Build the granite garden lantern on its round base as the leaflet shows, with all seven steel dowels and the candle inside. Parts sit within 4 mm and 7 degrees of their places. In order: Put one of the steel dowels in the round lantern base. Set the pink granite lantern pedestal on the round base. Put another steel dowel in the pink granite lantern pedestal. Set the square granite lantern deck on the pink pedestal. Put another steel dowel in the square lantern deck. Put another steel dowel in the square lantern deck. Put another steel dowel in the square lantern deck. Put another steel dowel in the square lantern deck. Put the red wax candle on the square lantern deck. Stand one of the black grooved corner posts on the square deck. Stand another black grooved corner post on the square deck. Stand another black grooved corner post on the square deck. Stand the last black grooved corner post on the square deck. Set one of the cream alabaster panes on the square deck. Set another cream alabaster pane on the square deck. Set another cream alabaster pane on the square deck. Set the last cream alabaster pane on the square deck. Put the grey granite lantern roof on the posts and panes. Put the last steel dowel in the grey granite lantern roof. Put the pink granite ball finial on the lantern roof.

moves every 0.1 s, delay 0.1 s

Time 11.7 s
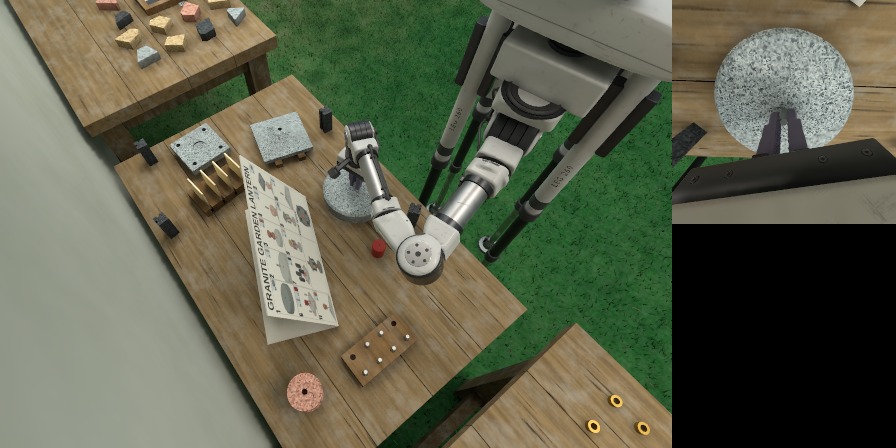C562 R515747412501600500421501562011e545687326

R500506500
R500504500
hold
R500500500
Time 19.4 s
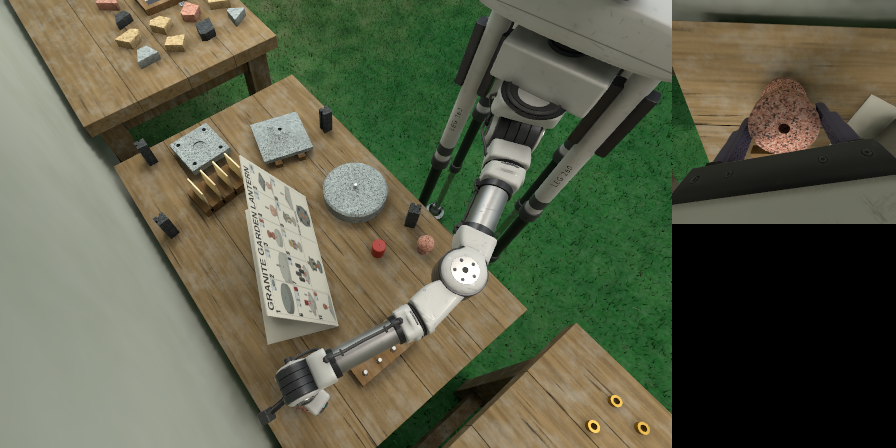C562 R483744267501600499422501562080e560675314

R500500500500500500490
R500500500500500500490
R500494500500500500490
R500484500
R500468500
R500450500
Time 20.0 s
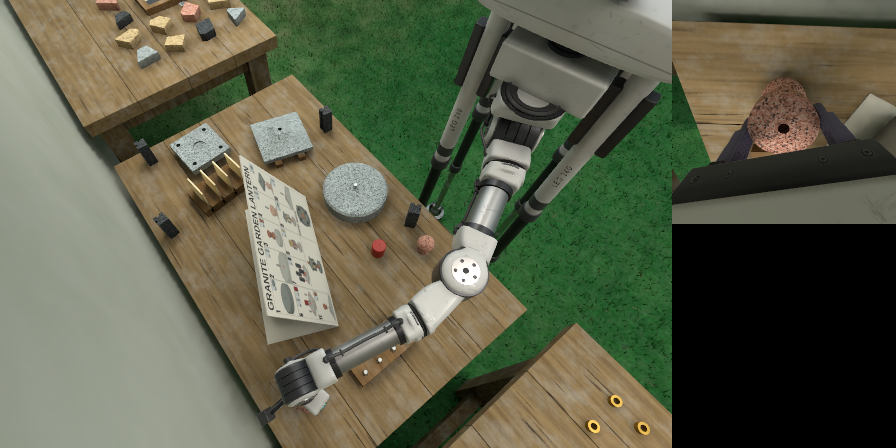C562 R483739267501600499422501562080e560673313

R501439504e507470494
R502437510e513469493
R505441520e518472492
R507446530e524476492
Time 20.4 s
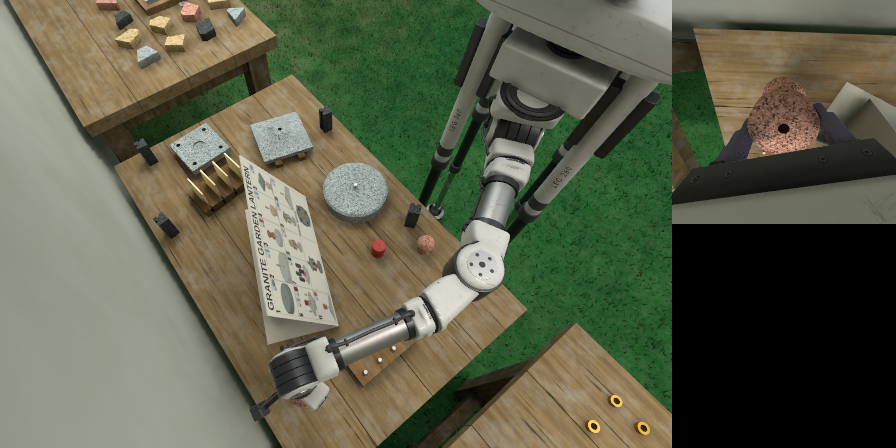C562 R484717270501600499421501562080e565663311

R509451538e524479492
R510455542e525481494
R510457544e522482496
R511459546e519482497
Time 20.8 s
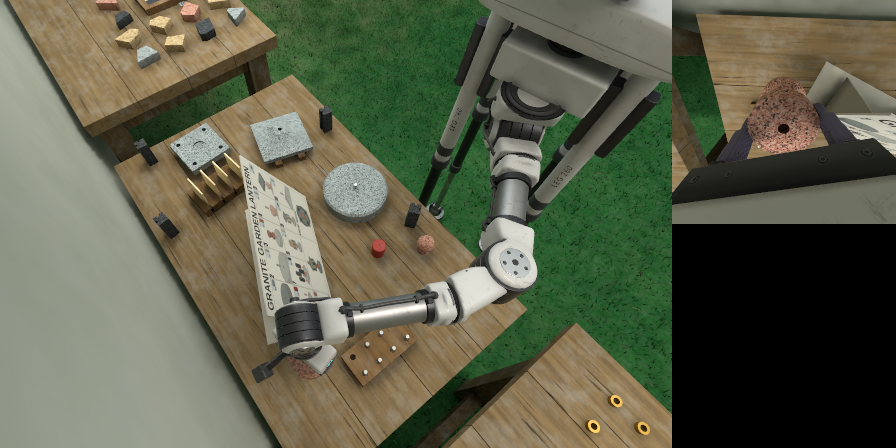C562 R487700286501600499421501562080e574655308

R511461549e516482498
R511466551e516474500
R511473554e515475501
R513479556e513481501
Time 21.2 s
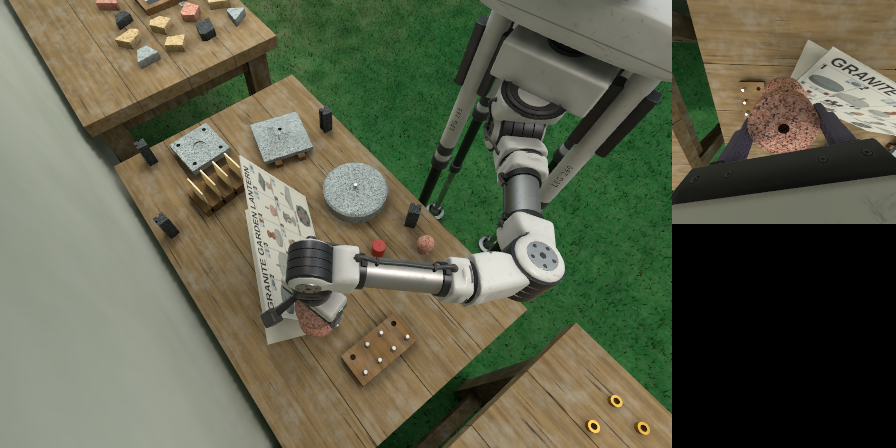C562 R492687306501600499421501562080e581646308

R513485558e509489501
R513491559501500500500e506492501
R512498559e502495501
R512503559e500498500
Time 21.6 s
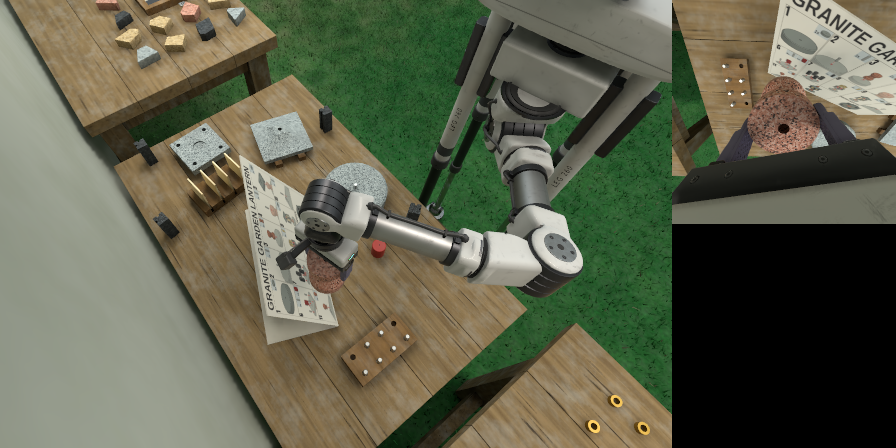C562 R497684329500600499421501562080e583643308

R513509558e497501500
R513513557e493501501
R512516557e488502502
R511516557e484501503
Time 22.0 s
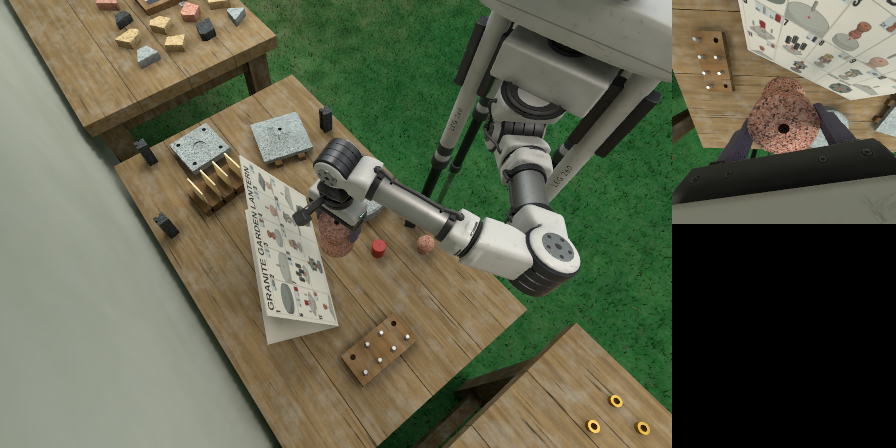C562 R502690351500600499421501562080e581643308

R512516556e479502505
R512516556e477500506
R512516556e473500508
R512516556e469500510
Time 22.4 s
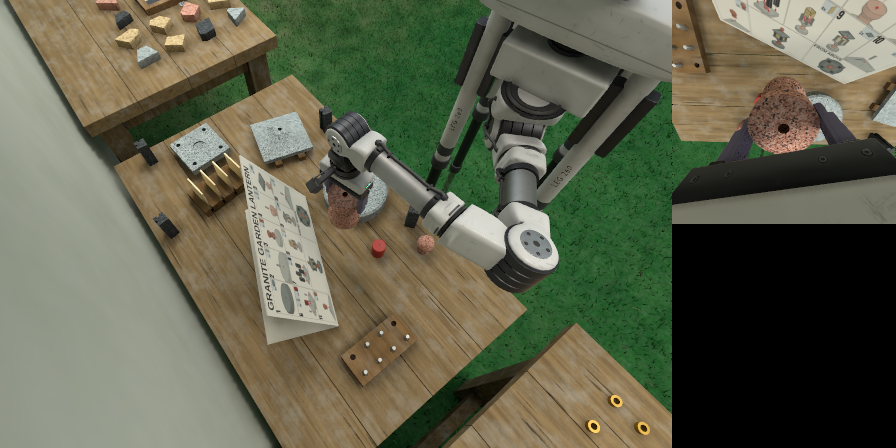C562 R507698373500600499421501562080e572644310

R512516556e465500513
R512516556e459508516
R512517555e457510519
R512519554e456509523
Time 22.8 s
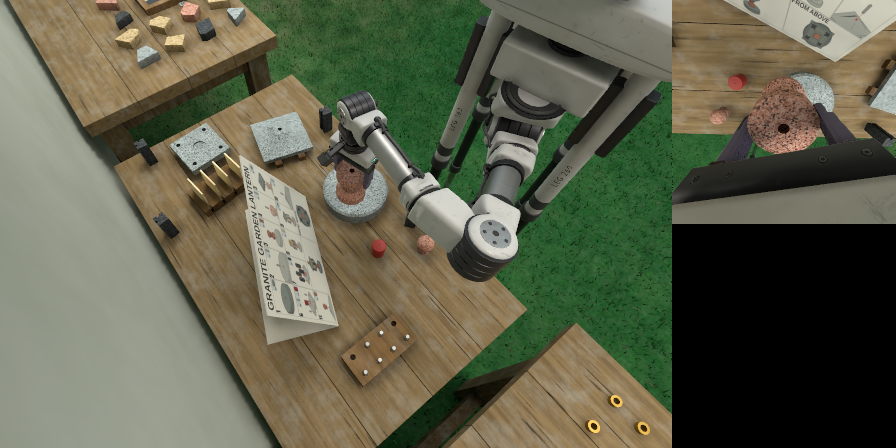C562 R511706396500600499421500562080e556646317

R511525547e460508524
R508533538e466513521
R505533524e478513513
R503526511e488512508
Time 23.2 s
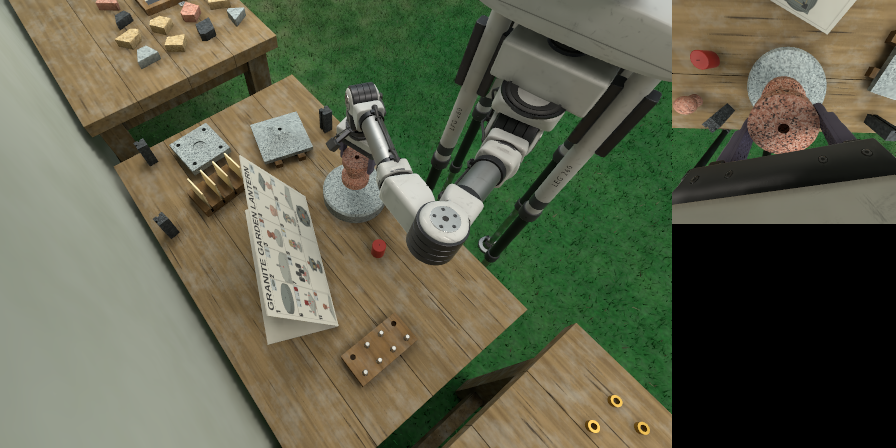C562 R515719411500600500421500562080e542651325

R501515503e496507502
R500507501e499504499
R500502500e500503499
hold
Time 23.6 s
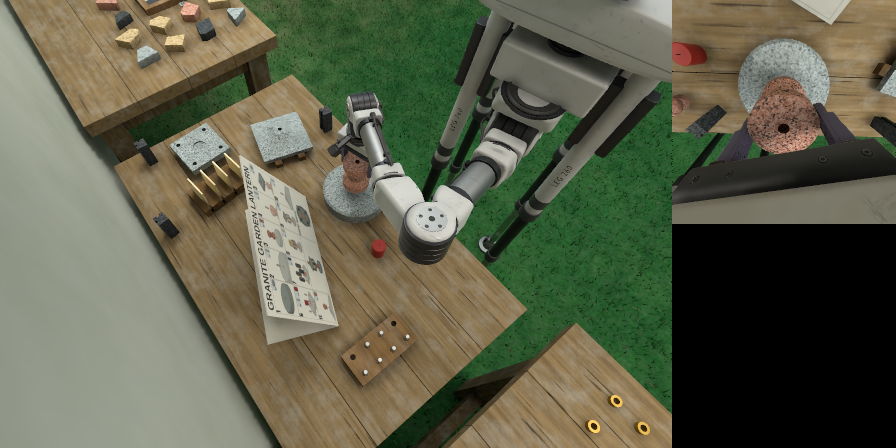C562 R515724412500600500421500562080e541654326

R500498500
hold
hold
hold
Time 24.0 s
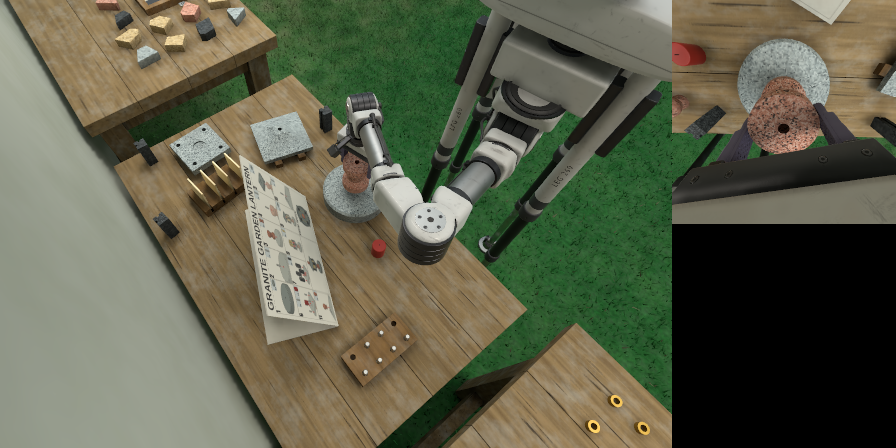C562 R515724412500600500421500562080e541654326

hold
R500499500501500500500
R500502500
R501503500
R501503500500500499500
R501503500
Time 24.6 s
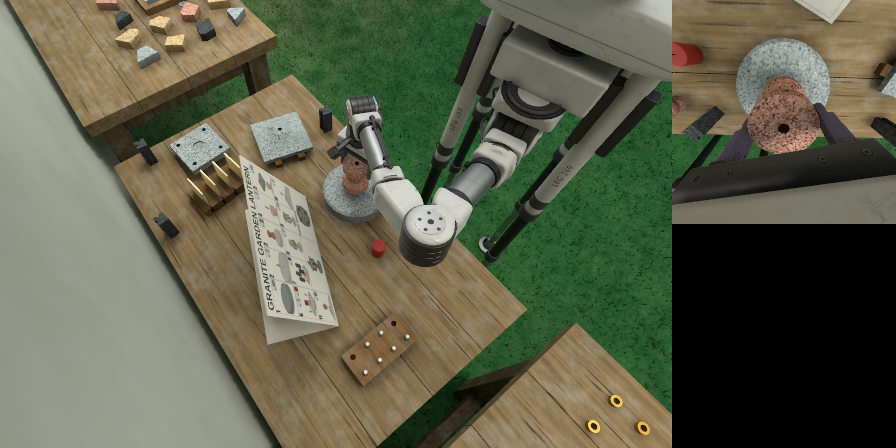C562 R515726412500600501421500562080e541656325

R500503500e499499502
R500503500e499498502
R500502500
R500502500
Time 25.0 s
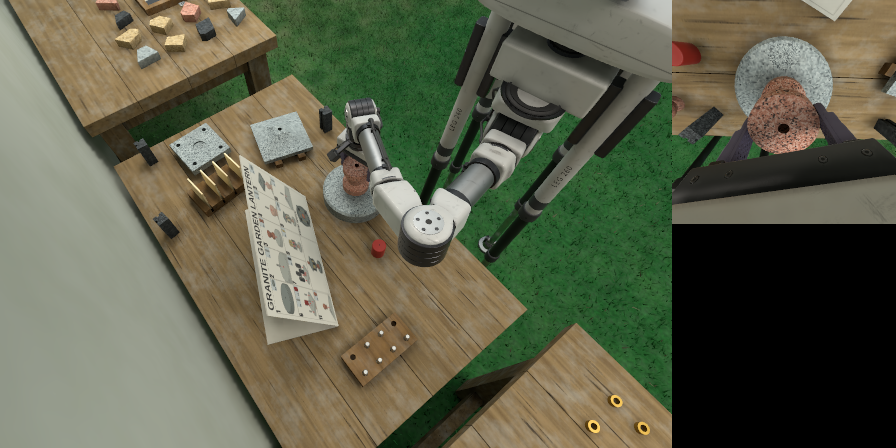C562 R515729412501600500421500562080e541656326

R500503500
R500503500
R500503500
R500503500
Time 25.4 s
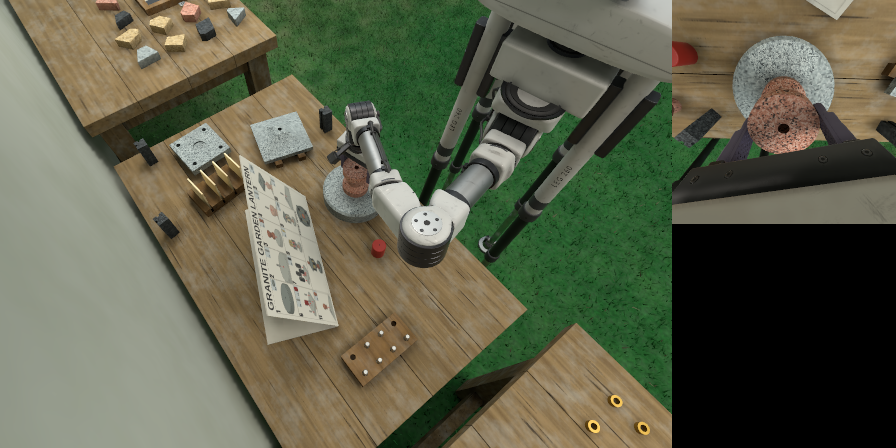C562 R515731412501600501421500562080e541658326

R500503500
hold
R500497500
hold
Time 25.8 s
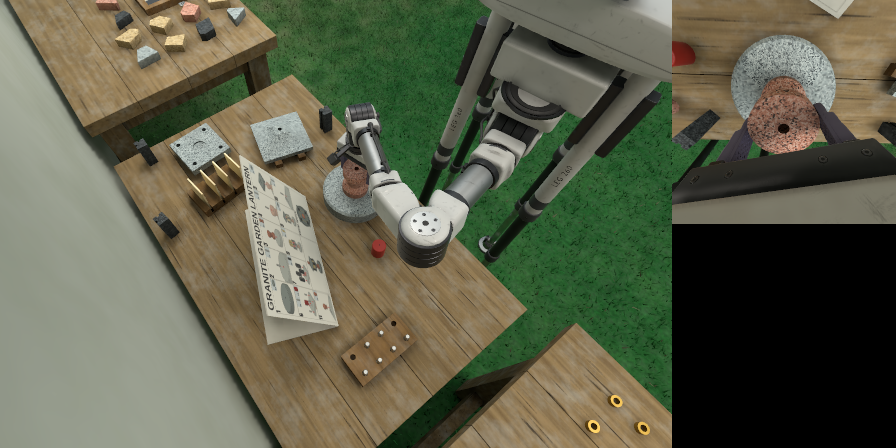C562 R515732412501600501421500562080e540658326

hold
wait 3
R500500500500500500515
hold
hold
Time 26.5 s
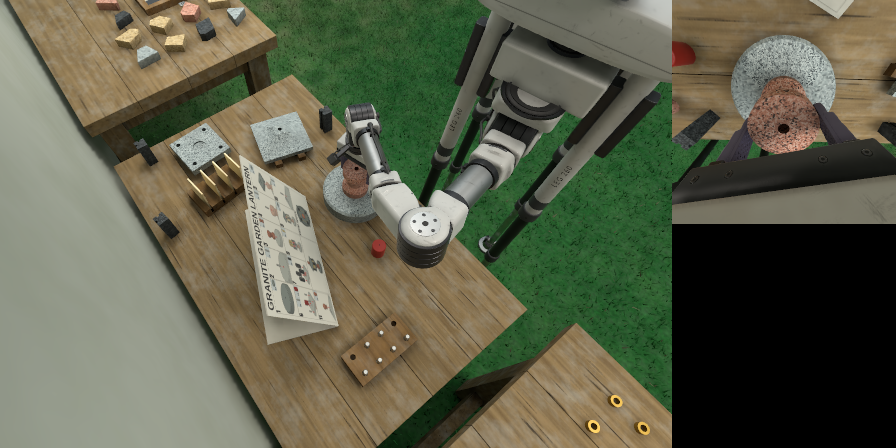C562 R515732412501600501421500562080e540658326

hold
hold
hold
R500495500
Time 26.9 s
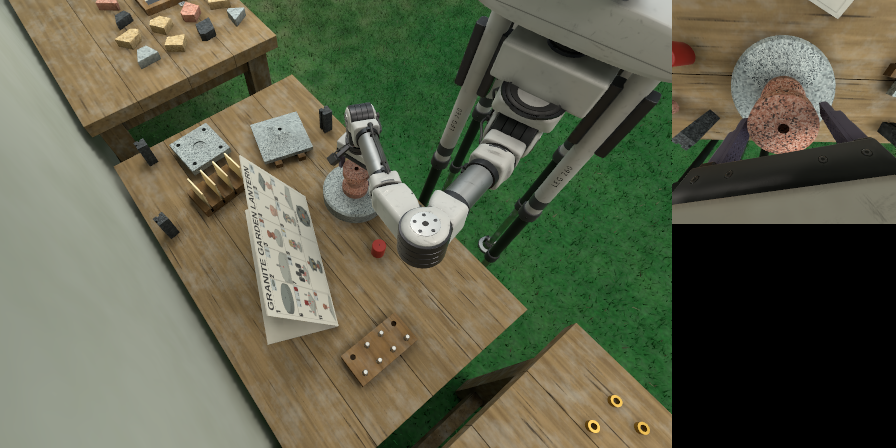C562 R515732412501600501421500562095e540658326

R500485499
R501474494
R503466486
R506469473e530483480
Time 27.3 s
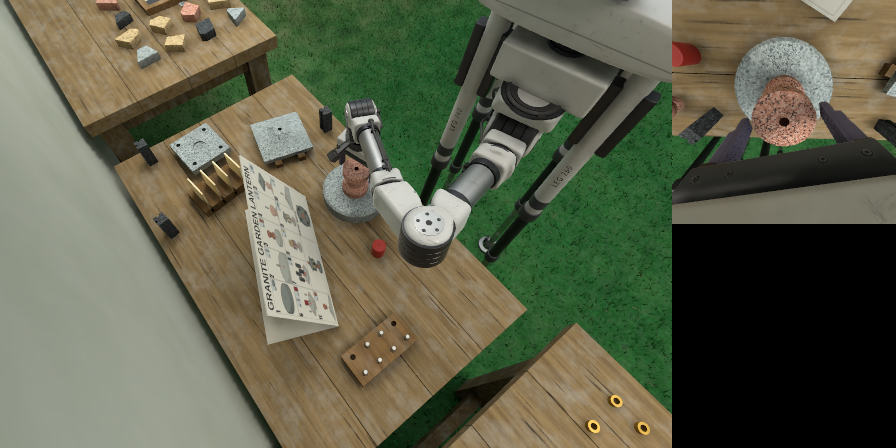C562 R515725411501600501421500562095e544654323

R508482458e545490471
R510496448e555497468
R510503445500500500500e559501471
R510506445
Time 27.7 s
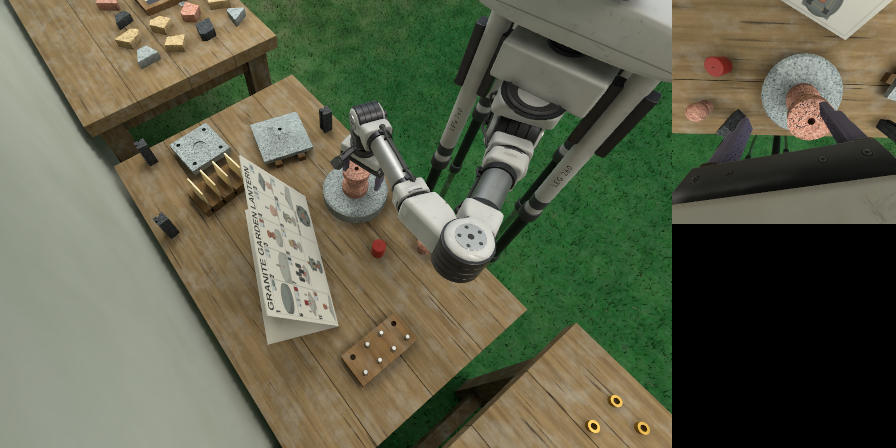C562 R519719394501600501421500562095e564652312

R510507445
R510507445
R510506445
R510506445e553502494
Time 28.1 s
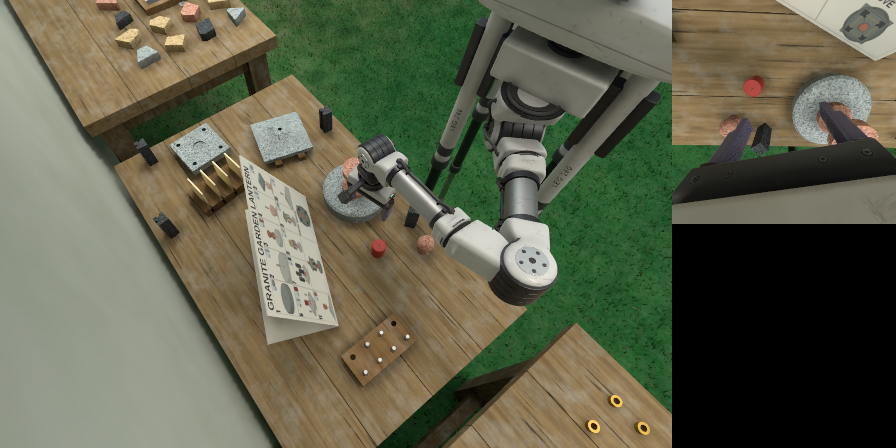C562 R522721372500600501421500562095e588655305

R510506445e551500497
R509507444e546501500
R510507445e542503502
R509506445499500501500e538502504
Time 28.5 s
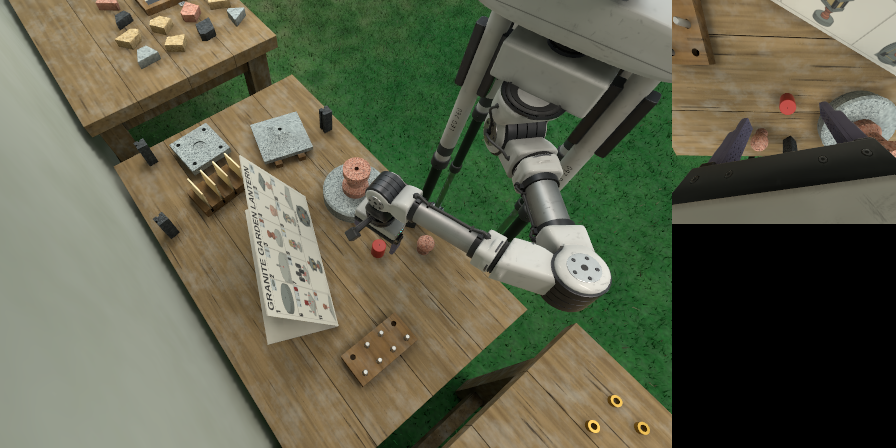C562 R526724350501600501421500562095e607656305

R509506445e533502505
R510506444
R510506445
R510507445
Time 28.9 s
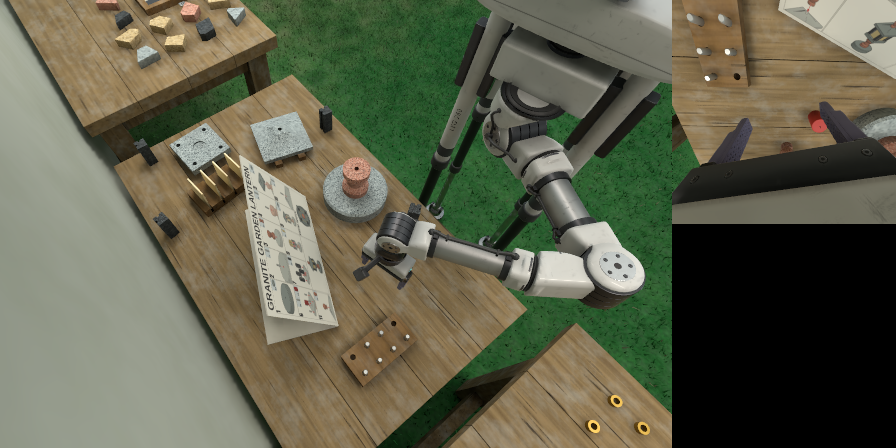C562 R530726327500600501422499562095e620657307

R509506445e515502504
R509508445e513503503
R509510446e509505502
R509519453e506509501
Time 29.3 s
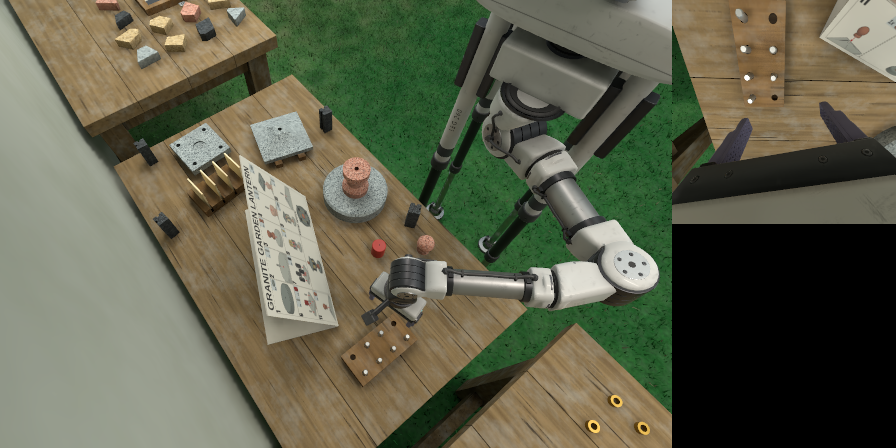C562 R534729305500600501422499562095e625659308

R507530464
R504533478
R501527490
R500517497
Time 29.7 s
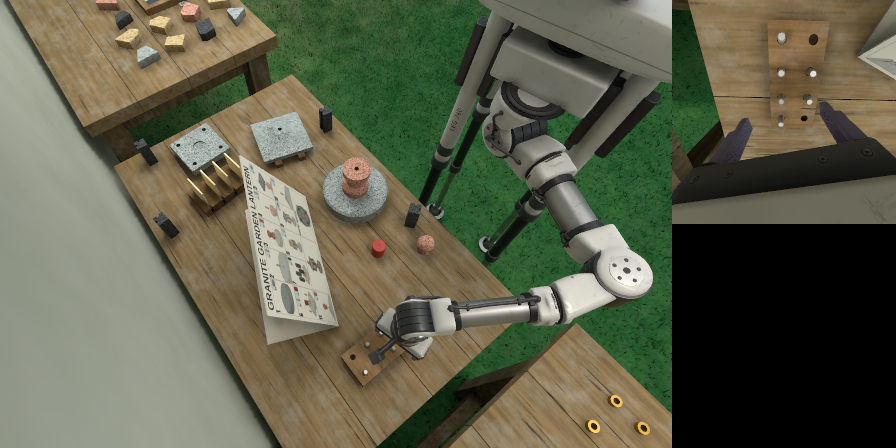C562 R537741293500600501422500562095e625666308

R499509500
R499505500
hold
R500501500
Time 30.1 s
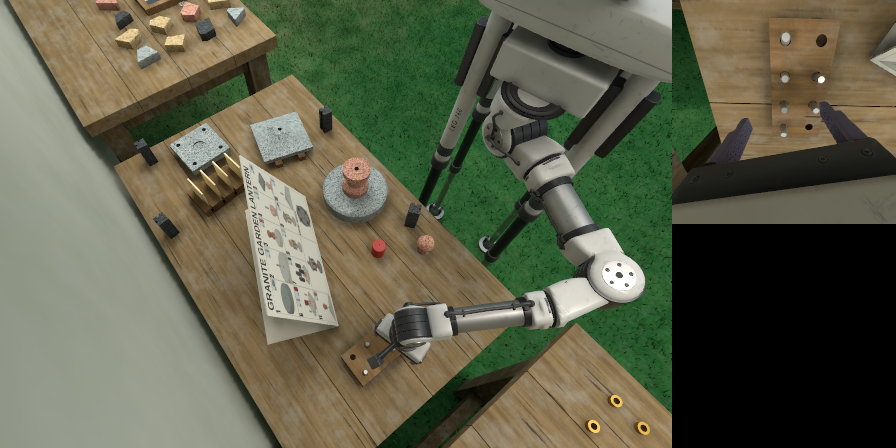C562 R537744292500600500422500562095e624667308

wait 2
R500500500500500500460
R500500500500500500460
R500500500500500500460
R500500500500500500460
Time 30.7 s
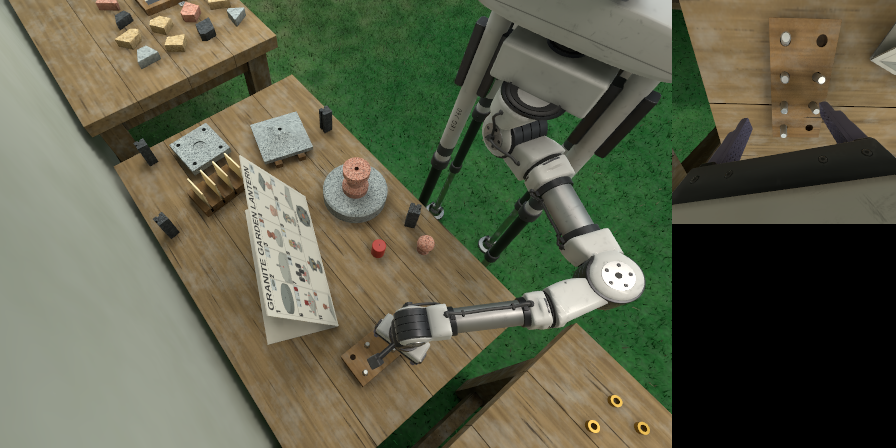C562 R537744292500600500422500562085e624667308

R500500500500500500460
R500500500500500500468
hold
hold
